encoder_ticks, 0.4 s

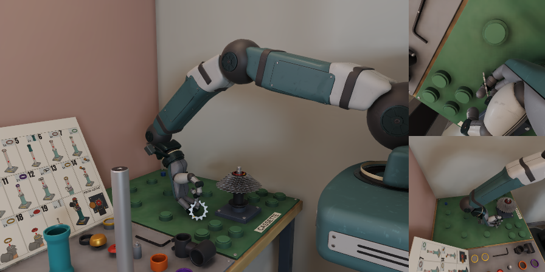R joints 6 68 63 92 0, 497 -28 62, -98 10 -17, 17 -2 -98, 9, tips 18 31 107, 17 66 108, 6 43 74. Torso joints 646. Base. Camera 4 632 405, 58 -79 -20, -81 -59 -1
2112,2823,2763,3096,2049,9,18,31,107,17,66,108,6,43,74,646,0,0,2048

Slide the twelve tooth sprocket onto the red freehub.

2112,2672,2938,2882,2048,7,18,31,107,17,63,108,6,43,74,646,0,0,2048
